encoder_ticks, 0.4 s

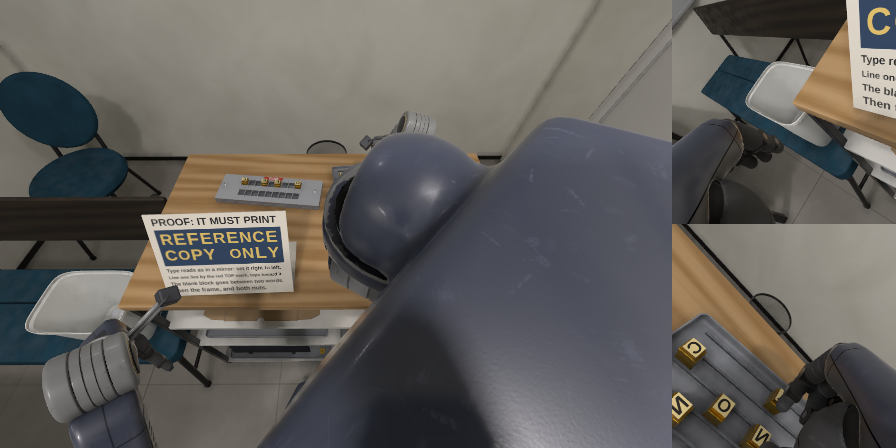R joints 92 32 -18 83 26 -79 -24, 246 -677 70, 1 1 -100, 69 -73 0, 16, tips 15 26 125, 16 69 126, 6 43 74, -10 40 66, -22 39 59. L joints -34 17 -6 108 -21 -95 33, 428 3 97, 0 0 -100, -100 0 0, 96, tips 15 12 123, 21 -106 124, 4 -106 125, -13 -107 122, -28 -104 102. Torso joints 587. Base. Head -62 54. Camera 66 -67 639, 27 -52 -81, -88 -47 0
3093,2406,1843,2994,2346,1145,1777,16,15,26,125,16,69,126,6,43,74,-10,40,66,-22,39,59,1664,2242,1977,3281,1808,964,2418,96,15,12,123,21,-106,124,4,-106,125,-13,-107,122,-28,-104,102,587,0,0,2048,1342,2663

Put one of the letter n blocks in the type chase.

3079,2392,1881,2986,2284,1173,1822,15,15,25,125,15,68,126,6,43,73,-10,40,66,-21,39,59,1664,2241,1977,3281,1808,965,2419,96,15,12,123,21,-106,124,4,-106,125,-13,-107,122,-28,-104,102,588,0,0,2048,1343,2662
